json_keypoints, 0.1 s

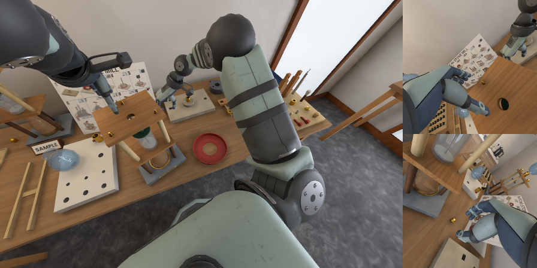R 555 -132 179, 0 0 -100, 26 97 0, 38, tips 13 15 104, 19 66 105, 5 64 105, -8 34 55. L 468 24 379, -1 -1 -100, -100 -2 1, 78, tips 12 6 105, 18 -84 106, 4 -85 106, -10 -85 103. Base. Head -32 57. Camera 114 -39 629, 46 -28 -84, -52 -85 0
{"right": {"points": [555.3, -132.0, 299.2, 547.6, -160.2, 179.2, 562.4, -104.4, 179.1], "thumb": [12.7, 14.8, 104.5], "index": [19.5, 65.9, 105.3], "middle": [5.0, 64.2, 105.2], "ring": [-8.3, 33.6, 55.2]}, "left": {"points": [469.6, 25.4, 498.9, 419.0, 23.1, 379.6, 516.8, 25.0, 378.2], "thumb": [12.1, 5.9, 104.6], "index": [17.7, -84.3, 105.8], "middle": [3.8, -84.5, 105.6], "ring": [-10.3, -84.9, 102.7]}, "base": [0.0, 0.0, 0.000], "head": [-0.551, 0.999]}

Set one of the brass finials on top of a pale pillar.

{"right": {"points": [571.2, -105.7, 254.2, 563.8, -132.3, 134.3, 577.7, -79.2, 134.2], "thumb": [12.8, 14.2, 104.3], "index": [20.0, 64.9, 105.2], "middle": [5.0, 64.1, 105.0], "ring": [-8.3, 33.6, 56.0]}, "left": {"points": [466.0, 60.3, 512.9, 415.4, 65.2, 393.5, 513.6, 52.6, 392.4], "thumb": [12.1, 6.6, 104.7], "index": [17.6, -85.2, 105.9], "middle": [3.8, -85.1, 105.5], "ring": [-10.2, -85.4, 102.6]}, "base": [0.1, 0.2, 0.000], "head": [-0.548, 1.000]}
